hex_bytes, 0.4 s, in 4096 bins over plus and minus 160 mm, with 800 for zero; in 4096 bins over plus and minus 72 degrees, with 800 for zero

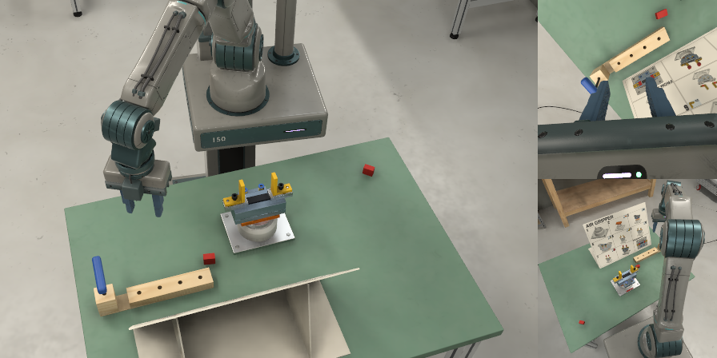R -210 1019 791, 1 100 0, 99 -1 -15, 45. Base. Camera 1292, 2 76 65, 100 -3 0

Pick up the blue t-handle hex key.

5664B0B188017F65EC972800800800
